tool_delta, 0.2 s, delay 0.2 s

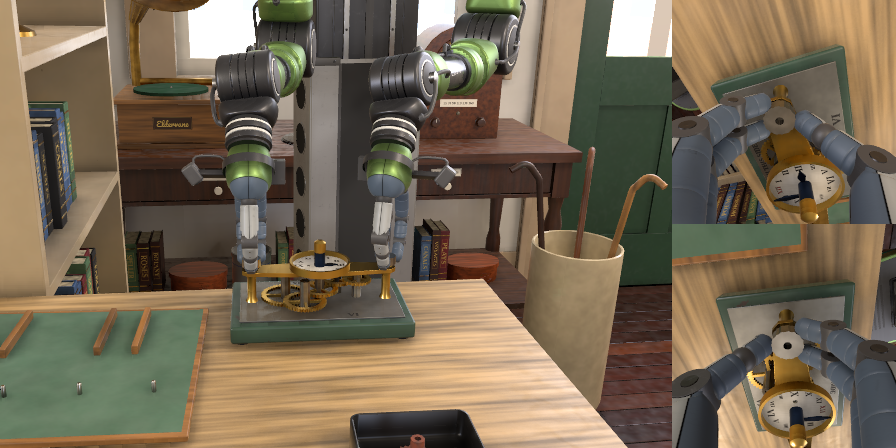R -106 346 882, 0 100 0, -9 0 100, 17, tips 0 -17 145, 12 17 147, -12 18 147. L 75 346 902, 0 100 -1, -26 -1 -96, 17, tips 0 16 145, 12 -18 147, -12 -17 147. Base. Camera 441, 1 32 95, 100 -2 0

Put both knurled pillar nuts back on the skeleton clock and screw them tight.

R496501500499501411508t500496500i500505500m500504500 L503499500501500410508t500505500i500496500m500496500 B500500500
